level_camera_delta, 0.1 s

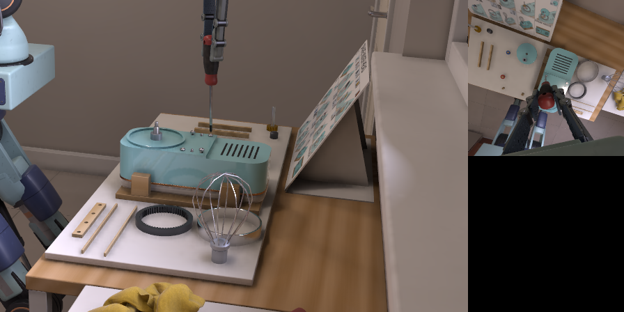R -22 336 1489, -1 100 0, 43 0 -90, 31. Base. Camera 1366, 2 35 93, 100 -6 0

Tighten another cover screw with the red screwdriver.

R501500501501448500491 B500500500
